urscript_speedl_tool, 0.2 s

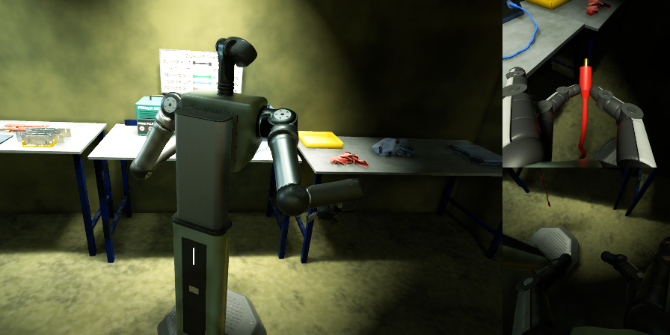R 327 750 1181, -27 75 60, 91 -1 42, 43, tips 0 -31 144, 23 101 131, 0 30 146, -23 100 131. L -48 677 1697, 75 48 46, 53 0 -85, 10, tips 0 13 144, 23 -88 140, 0 -14 146, -23 -84 143. Base. Camera 1669, 3 41 91, 100 -7 0

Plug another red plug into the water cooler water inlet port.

speedl(in_tool([0.061, -0.002, -0.066, 0.00, 0.00, 0.00]), a=5) # right
rq_move(168) # right
set_thumb([0.000, 0.000, 0.000]) # right
set_index([0.000, 0.000, 0.000]) # right
set_middle([0.000, 0.000, 0.000]) # right
set_ring([0.000, 0.000, 0.000]) # right
speedl(in_tool([0.080, 0.000, -0.042, 0.00, 0.00, 0.00]), a=5) # left
rq_move(255) # left
set_thumb([0.000, 0.000, 0.000]) # left
set_index([0.000, 0.000, 0.000]) # left
set_middle([0.000, 0.000, 0.000]) # left
set_ring([0.000, 0.000, 0.000]) # left
set_base([0.000, 0.000, 0.00])
